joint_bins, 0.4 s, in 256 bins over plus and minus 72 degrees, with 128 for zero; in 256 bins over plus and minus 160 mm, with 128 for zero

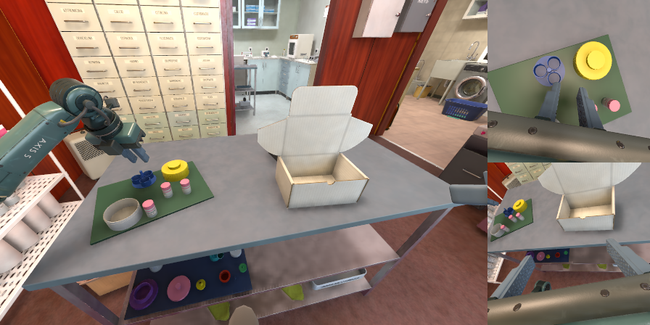R joints -6 68 70 143 -67 94 28, 282 -297 261, 68 41 -60, 41 -90 -15, 110. L joints 66 50 -41 96 -114 99 32, 552 306 126, 40 -7 -91, -3 -100 6, 26. Torso joints 271. Base. Head 0 34. Camera 118 0 407, 83 0 -56, 0 -100 0

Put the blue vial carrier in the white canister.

128 128 128 128 128 128 128 255 135 122 122 115 119 136 137 61 128 128 128 128 128 128
